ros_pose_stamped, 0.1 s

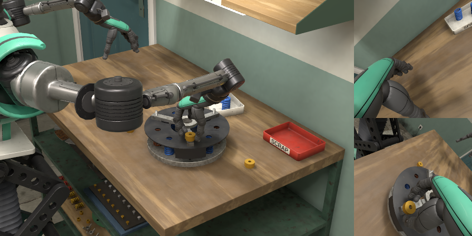R 429 -344 97, -2 -1 -100, -26 97 0, 35, tips 15 22 124, 24 72 125, 7 72 125, -10 41 62, -22 40 56. L 486 154 149, 0 -1 -100, -100 0 0, 96, tips 15 12 123, 21 -106 124, 4 -106 125, -13 -107 122, -28 -104 102. Base. Camera -244 -1310 796, 48 73 -48, 84 -55 0
right_pose: {position: {x: 0.4288, y: -0.3441, z: 0.0966}, orientation: {x: 0.129, y: -0.992, z: 0.004, w: 0.009}}
right_gripper: {position: 0.0351}
right_thumb: {thumb_x: 0.0148, thumb_y: 0.0216, thumb_z: 0.1244}
right_index: {index_x: 0.0237, index_y: 0.0717, index_z: 0.1254}
right_middle: {middle_x: 0.0067, middle_y: 0.0718, middle_z: 0.1247}
right_ring: {ring_x: -0.0098, ring_y: 0.0405, ring_z: 0.0619}
right_little: {little_x: -0.0217, little_y: 0.0396, little_z: 0.0560}
left_pose: {position: {x: 0.4857, y: 0.1538, z: 0.1488}, orientation: {x: 0.707, y: -0.707, z: 0.003, w: 0.000}}
left_gripper: {position: 0.0960}
left_thumb: {thumb_x: 0.0151, thumb_y: 0.0120, thumb_z: 0.1231}
left_index: {index_x: 0.0211, index_y: -0.1057, index_z: 0.1242}
left_middle: {middle_x: 0.0040, middle_y: -0.1062, middle_z: 0.1253}
left_ring: {ring_x: -0.0125, ring_y: -0.1069, ring_z: 0.1215}
left_little: {little_x: -0.0281, little_y: -0.1044, little_z: 0.1022}
base: {forward: 0.0000, left: 0.0000, turn_left: 0.000}

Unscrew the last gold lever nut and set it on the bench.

right_pose: {position: {x: 0.4276, y: -0.3433, z: 0.0965}, orientation: {x: -0.150, y: -0.989, z: 0.005, w: 0.008}}
right_gripper: {position: 0.0353}
right_thumb: {thumb_x: 0.0150, thumb_y: 0.0211, thumb_z: 0.1244}
right_index: {index_x: 0.0237, index_y: 0.0722, index_z: 0.1254}
right_middle: {middle_x: 0.0067, middle_y: 0.0719, middle_z: 0.1247}
right_ring: {ring_x: -0.0099, ring_y: 0.0397, ring_z: 0.0644}
right_little: {little_x: -0.0210, little_y: 0.0392, little_z: 0.0580}
left_pose: {position: {x: 0.4851, y: 0.1538, z: 0.1489}, orientation: {x: 0.707, y: -0.707, z: 0.003, w: 0.000}}
